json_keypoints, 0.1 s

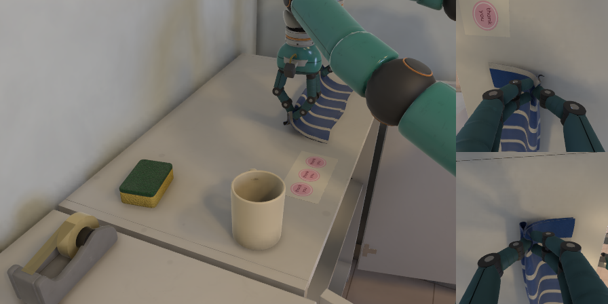R 609 -337 870, -1 -1 -100, -100 0 1, 0, tips 0 -10 146, 12 5 147, -12 5 148. L 607 -92 869, -1 0 -100, 100 0 -1, 0, tips 0 9 146, 12 -6 147, -12 -7 146. Camera 379 724 1307, 36 -76 -55, -91 -42 -1
{"right": {"points": [610.2, -336.8, 989.7, 619.2, -337.4, 869.6, 599.2, -337.4, 869.7], "thumb": [0.0, -9.8, 146.2], "index": [11.5, 5.4, 147.0], "middle": [-11.5, 4.8, 147.5]}, "left": {"points": [607.4, -91.5, 989.3, 616.7, -91.6, 869.2, 596.7, -91.6, 869.4], "thumb": [0.0, 9.0, 145.9], "index": [11.5, -5.9, 147.2], "middle": [-11.5, -7.4, 146.1]}}

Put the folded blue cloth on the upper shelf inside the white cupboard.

{"right": {"points": [600.0, -333.9, 995.7, 610.4, -335.0, 875.7, 590.4, -334.9, 875.6], "thumb": [0.0, 4.9, 139.7], "index": [11.5, -4.1, 142.6], "middle": [-11.5, -6.6, 142.3]}, "left": {"points": [599.0, -89.9, 995.3, 609.2, -89.6, 875.3, 589.2, -89.6, 875.3], "thumb": [0.0, -4.1, 140.1], "index": [11.5, 4.6, 142.3], "middle": [-11.5, 1.5, 142.5]}}
